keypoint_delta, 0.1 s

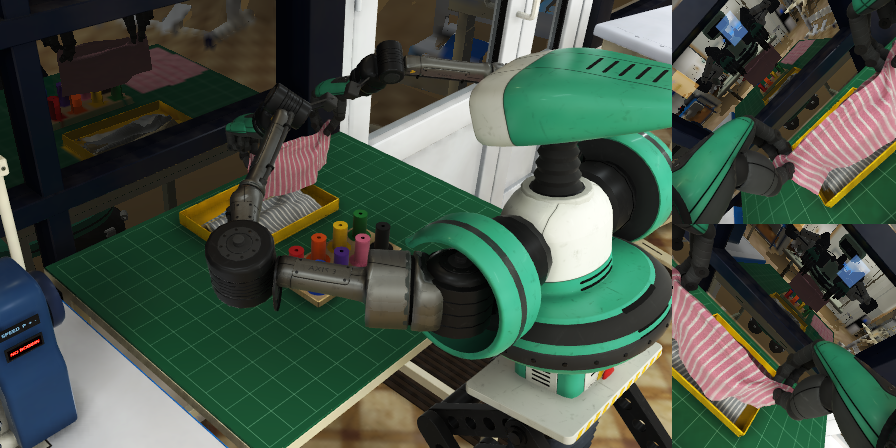R 5 741 1418, -11 99 11, -84 -15 51, 1, tips 16 41 123, 24 57 125, 6 57 125, -10 43 56, -22 42 51. L -128 741 1271, -12 99 11, 57 16 -81, 0, tips 17 -43 122, 24 -57 125, 6 -53 123, -11 -43 56, -22 -42 51. Base. Camera 1764, 2 57 82, 100 -4 0

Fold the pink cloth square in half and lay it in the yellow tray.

R503500501497500503504501499t502517493i498490496m499491496r500500500l500500500 L502500500499499500499499500t501486494i498510496m500506497r500500500l500500500 B509511501
